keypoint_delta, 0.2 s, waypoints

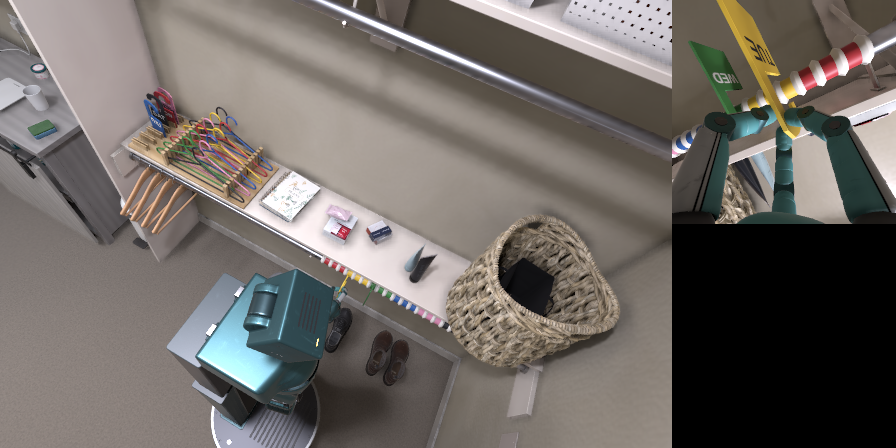R 202 1370 577, 47 38 80, -28 -79 54, 11, tips 0 -16 152, 8 4 152, -14 8 153. Base. Camera 2320, 11 83 54, 99 -14 0

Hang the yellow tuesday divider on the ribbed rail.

R511500520498491505504509493t500503500i487493492m503498499 B500500500
